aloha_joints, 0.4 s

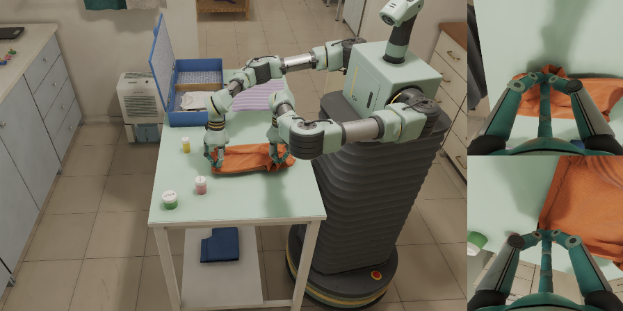R joints 78 16 -82 66 110 -94 -86, 621 -49 893, 8 20 -98, -95 30 -1, 0, tips 0 -7 148, 4 3 146, -6 7 148. L joints 92 9 -101 110 120 -103 -15, 394 -1 915, 2 11 -99, 85 53 8, 2, tips 0 7 148, 8 -5 149, -9 -6 148. Torso joints 378. Base. Camera 777 989 1855, -16 -73 -66, -98 22 -1
[1.600, 0.161, -1.771, 1.921, 2.088, -1.799, -0.258, 0.02, 0.000, 0.007, 0.148, 0.008, -0.005, 0.149, -0.009, -0.006, 0.148, 1.367, 0.277, -1.423, 1.149, 1.917, -1.633, -1.497, 0.00, 0.000, -0.007, 0.148, 0.004, 0.003, 0.146, -0.006, 0.007, 0.148, 0.378, 0.000, 0.000, 0.000]

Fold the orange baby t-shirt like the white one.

[1.630, -0.058, -1.847, 1.759, 2.190, -1.878, -0.177, 0.00, 0.000, -0.004, 0.142, -0.007, 0.004, 0.140, 0.004, 0.002, 0.141, 1.290, 0.398, -1.336, 1.232, 1.917, -1.527, -1.610, 0.00, 0.000, 0.004, 0.142, -0.004, -0.002, 0.141, 0.005, -0.003, 0.140, 0.382, 0.000, 0.000, 0.000]
